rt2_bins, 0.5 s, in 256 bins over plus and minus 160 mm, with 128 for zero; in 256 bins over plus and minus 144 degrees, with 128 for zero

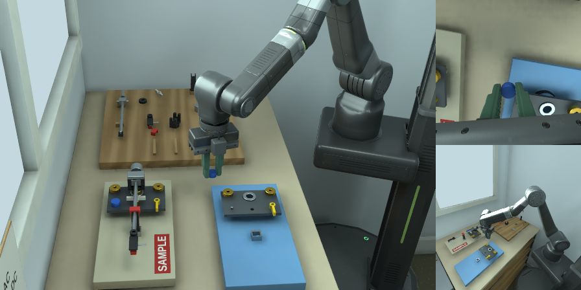R 404 466 100, 0 -1 -100, -82 -57 0, 21. Base. Camera 162 1512 888, 18 -81 -55, -97 -24 4

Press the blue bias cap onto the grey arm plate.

0 77 181 132 128 128 128 255 128 128 128
